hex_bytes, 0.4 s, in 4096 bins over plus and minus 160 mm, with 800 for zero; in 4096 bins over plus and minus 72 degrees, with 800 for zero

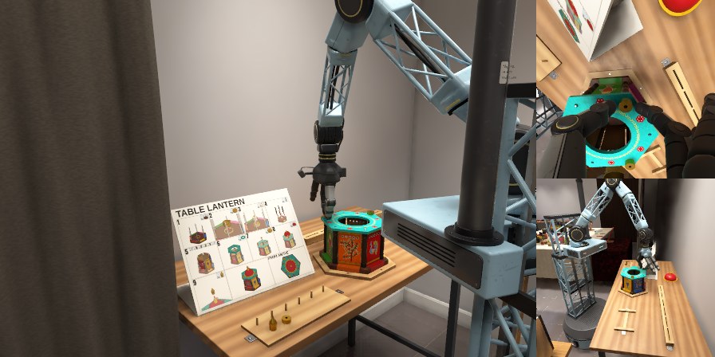R 199 395 1272, 0 100 1, -5 0 100, 31, tips 0 -28 176, 30 124 158, 0 26 178, -30 123 158. Base. Camera 1377, 0 21 98, 100 2 0

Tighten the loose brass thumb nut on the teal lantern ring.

80180280E7F8800304D6780082E80180080F7F58007C27FF800800800800800800
